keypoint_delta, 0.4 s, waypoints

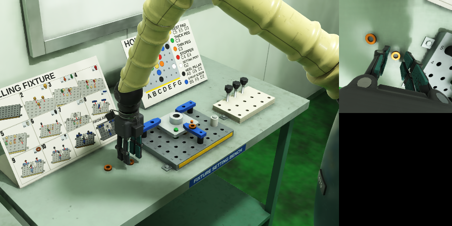R -104 875 1154, 0 100 0, 71 0 71, 38. Camera 913, 2 53 85, 100 -3 0

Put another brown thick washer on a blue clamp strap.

R502520500
